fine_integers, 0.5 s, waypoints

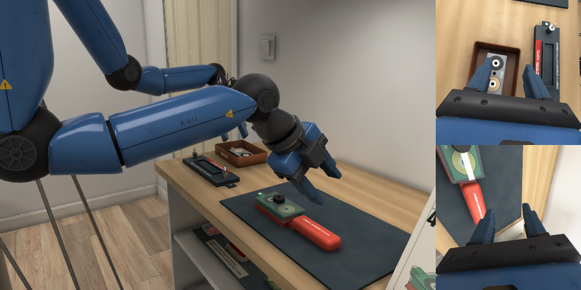R 511 -220 107, 64 -1 -77, 75 20 63, 50. L 544 230 85, 3 -64 -77, -100 -4 -1, 57. Base. Camera 123 -668 364, 36 88 -30, 92 -38 -2
51107,-22011,10696,16074,19625,5720,5000,54412,23050,8481,18610,-17956,6772,5713,0,0,0

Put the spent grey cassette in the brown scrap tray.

51034,-22087,10653,16071,19619,5727,5000,47226,22659,10964,18670,-17866,6783,5713,-8,-9,1
